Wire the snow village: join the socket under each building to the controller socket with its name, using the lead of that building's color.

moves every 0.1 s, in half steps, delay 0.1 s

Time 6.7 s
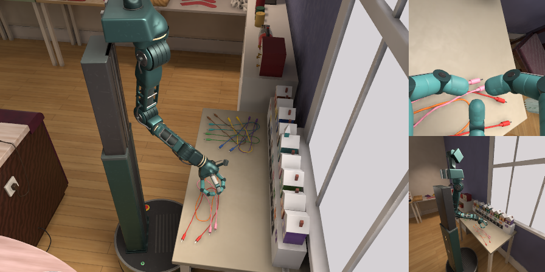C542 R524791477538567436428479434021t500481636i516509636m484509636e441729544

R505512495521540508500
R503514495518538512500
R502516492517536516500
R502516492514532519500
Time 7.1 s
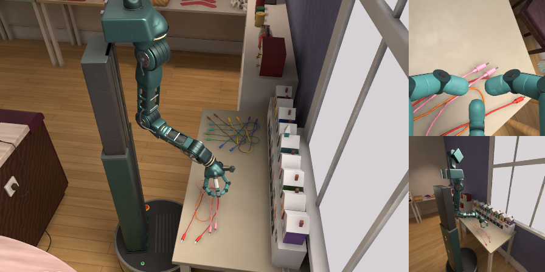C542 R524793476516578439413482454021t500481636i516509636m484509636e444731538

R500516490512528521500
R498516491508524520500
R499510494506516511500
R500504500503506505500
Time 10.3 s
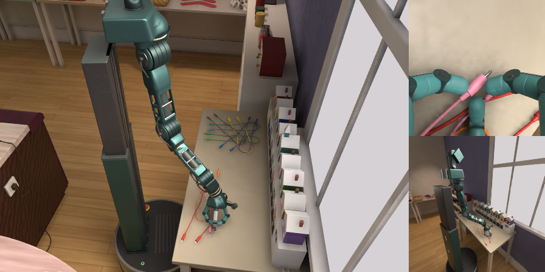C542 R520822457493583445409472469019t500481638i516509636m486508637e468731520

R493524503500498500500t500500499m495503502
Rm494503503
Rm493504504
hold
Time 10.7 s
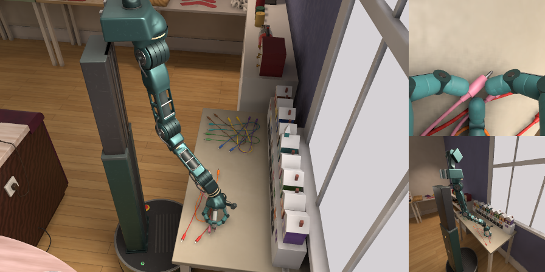C542 R520822457495583444409473468019t500481636i516509636m487508635e469731519

R493518503t500500501m492504505
R495506503
R497490504m491505505
R501482506t500500501
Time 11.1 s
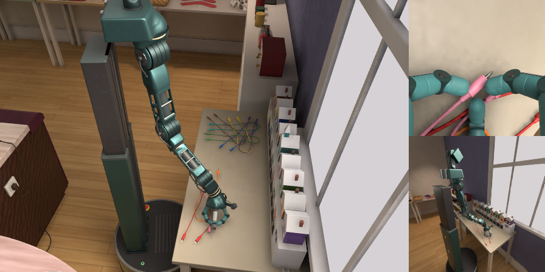C542 R520822457494583445409472468021t500481636i516509636m484509637e468731520

R505484507
R505500507
R503514505m502499499
R502516500m504497497
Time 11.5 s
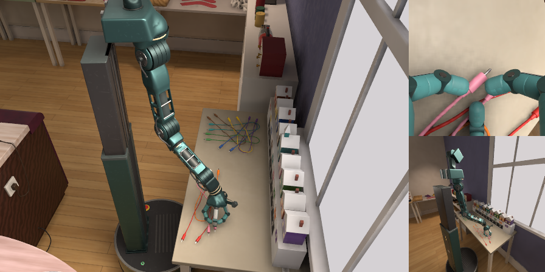C542 R521821458494583444409472468025t500481637i516509636m479512640e467732521

R502510500m505497497
hold
Rm503498499
Rm503498500
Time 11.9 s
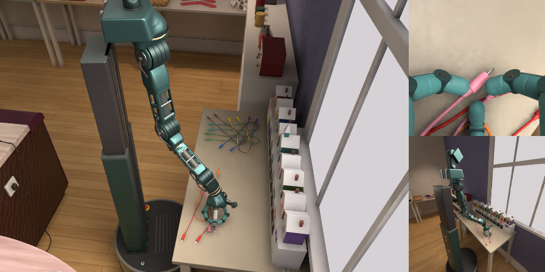C542 R521822458494583445410472468022t500481637i516509636m483510636e468731520

hold
hold
hold
Rm501499501
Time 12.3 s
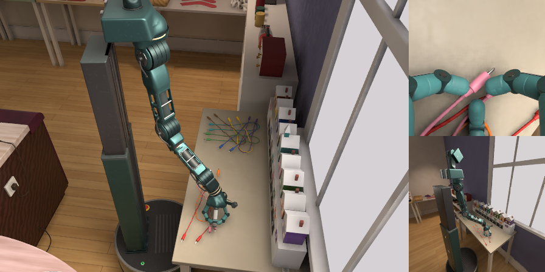C542 R521822458494583445410472468020t500481637i516509636m484509636e468731520

R503504496t500505500i496498500m504498501
R505506495
R507506493498502498500t500505499i496497500
R507508493t500505500i496497500m499500501
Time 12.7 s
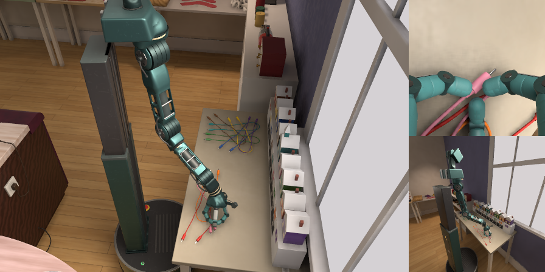C542 R521822458494583445410472468013t500486637i513508637m487508636e468731520

R505508497500502500500t500505500i496497500
R505508497t500504500i496497500
Rt500500499i499500499
Rt500503498i496498498m504498499
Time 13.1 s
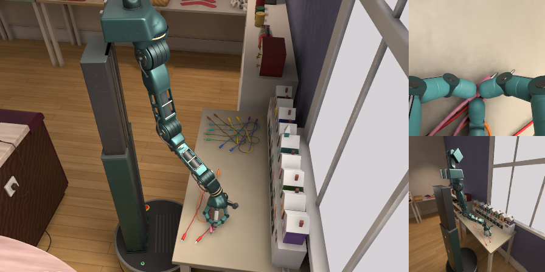C542 R521822458493583445409471469008t500490637i510505636m486508636e469731519

R502504498t500503497i496498497m505497498
R502496498
R502486498498500498500t500503498i497498498m505497498
R502474498t500503498
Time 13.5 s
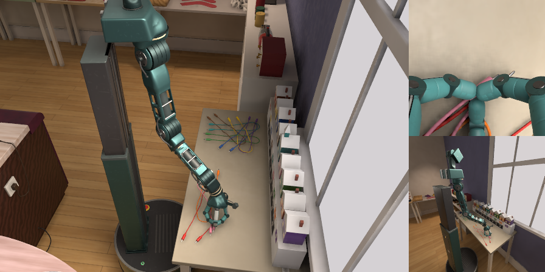C542 R521822458493583445409471469005t500491636i507504634m487508636e469731519

R500470500t500504498i497498498m506497497
R498480500
hold
Ri496498498m505497497
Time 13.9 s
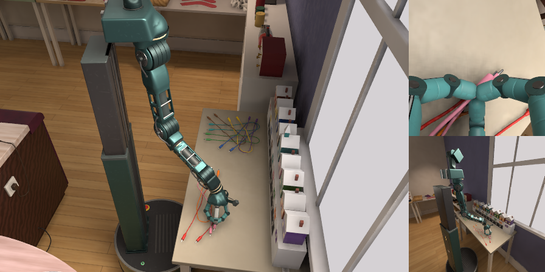C542 R521817458494583444409472469003t500491636i506504634m489506636e466732522

Rt500504497
hold
R502496500t500505497i495497497m506497496
R503470505500492500500t500507496i494496496m508496495
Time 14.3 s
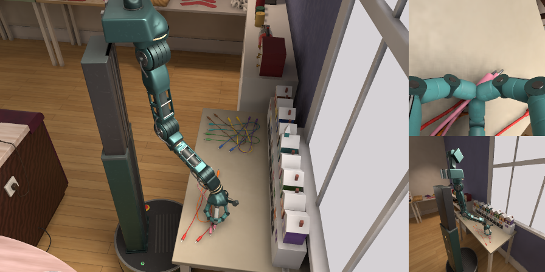C542 R522817457493583444409472469003t500491636i506504634m489506636e466732522

R506440509498480500500i493496495m508495494
R512418521496470499500
R520410533496462499500t500509494i492495494m510494493
R530410545496456501500t500510493i491495492m511494491
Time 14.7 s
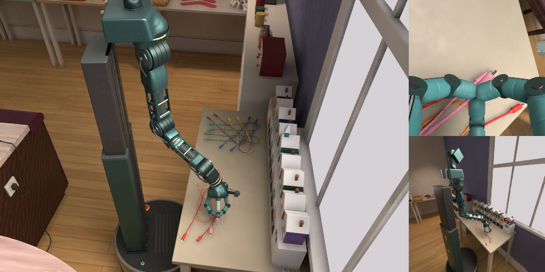C542 R524805460502582443415472456002t500491637i506504635m489506636e461732526

R538416555496452501500i489494491m512493490
R546428566496450499500t500511492
R551438572496448497500
R556452577496444497500
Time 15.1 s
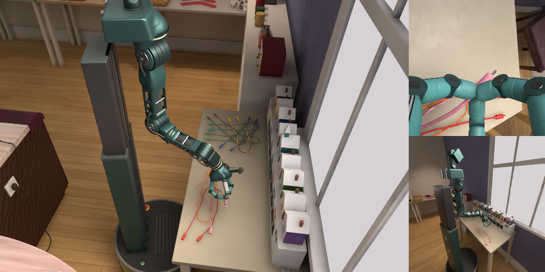C542 R532788472522580444434470431002t500491637i506503635m489506636e455732531

R562462578496444497500
R566476579496444497500
R572486580496442497500
R574500578498442498500
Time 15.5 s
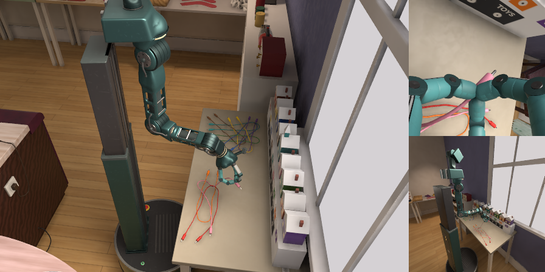C542 R545781489544578455466468412002t500491637i506503635m489506636e456732531

R577510573499444496500
R579522563499448496500
R579532555499450496500
R571536541501456496500
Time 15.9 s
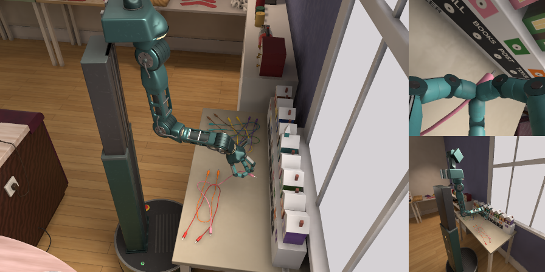C542 R562784504560576474501467406002t500491637i506503635m489506636e464732527

R563538529501462496500
R554534515500472498500
R542528506500480498500
R524516501500488498500
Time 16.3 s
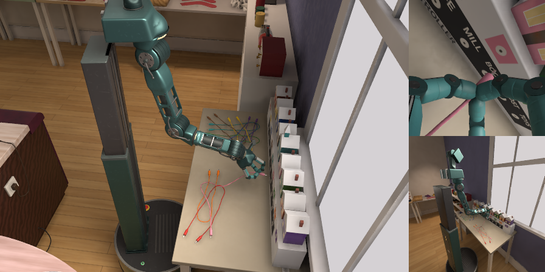C542 R575791509566575489523466409002t500491637i506503635m489506636e478730522

Rt500510493i491495492m511494491
Rt500508495i493496495m509495494
hold
hold
